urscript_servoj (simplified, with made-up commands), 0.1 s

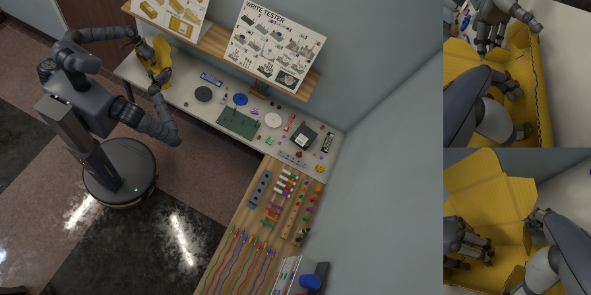R joints 17 31 -46 118 -8 -51 120, 536 -45 842, 45 76 -47, 85 -52 -2, 96, tips 14 -20 118, 19 119 114, 4 121 115, -12 120 114, -28 116 93. L joints 73 27 -83 72 107 -59 -68, 587 51 818, 14 -4 -99, 17 99 -1, 42, tips 15 -18 124, 24 -75 125, 6 -75 125, -10 -41 66, -21 -39 60. Torso joints 631. Base. Camera -424 -790 2324, 42 9 -90, 44 -89 12
right: servoj([0.3039, 0.5482, -0.8024, 2.0548, -0.1466, -0.8857, 2.0924])
right: rq_move(0)
right: set_thumb([0.014, -0.020, 0.118])
right: set_index([0.019, 0.119, 0.114])
right: set_middle([0.004, 0.121, 0.115])
right: set_ring([-0.012, 0.120, 0.114])
right: set_little([-0.028, 0.116, 0.093])
left: servoj([1.2724, 0.4772, -1.4463, 1.2506, 1.8644, -1.0340, -1.1896])
left: rq_move(144)
left: set_thumb([0.015, -0.018, 0.124])
left: set_index([0.024, -0.075, 0.125])
left: set_middle([0.006, -0.075, 0.125])
left: set_ring([-0.010, -0.041, 0.066])
left: set_little([-0.021, -0.039, 0.060])
set_torso([0.631])
set_base([0.000, 0.000, 0.0000])

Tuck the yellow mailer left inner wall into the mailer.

right: servoj([0.3127, 0.5491, -0.8053, 2.0454, -0.1358, -0.8778, 2.0860])
right: set_thumb([0.014, -0.012, 0.121])
right: set_index([0.022, 0.112, 0.118])
right: set_middle([0.004, 0.117, 0.117])
right: set_ring([-0.012, 0.117, 0.115])
right: set_little([-0.028, 0.114, 0.094])
left: servoj([1.2549, 0.4658, -1.4554, 1.2279, 1.8581, -1.0258, -1.2057])
left: rq_move(113)
left: set_thumb([0.015, -0.014, 0.125])
left: set_index([0.025, -0.088, 0.127])
left: set_middle([0.006, -0.074, 0.125])
left: set_little([-0.021, -0.039, 0.059])
set_base([0.000, 0.000, 0.0002])
